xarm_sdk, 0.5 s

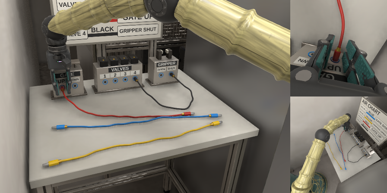R 1010 -314 61, 0 0 -100, 68 74 0, 30. Base. Camera 312 386 511, 39 -80 -45, -89 -45 3
arm.set_servo_cartesian([1010.2, -313.7, 60.6, 180.0, -0.1, 137.4])
arm.set_gripper_position(225)
base.move(0.0, 0.0, 0.0)

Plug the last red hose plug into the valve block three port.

arm.set_servo_cartesian([968.1, -316.8, 99.4, 180.2, -0.2, 128.9])
arm.set_gripper_position(331)
base.move(0.2, 0.0, 0.0)
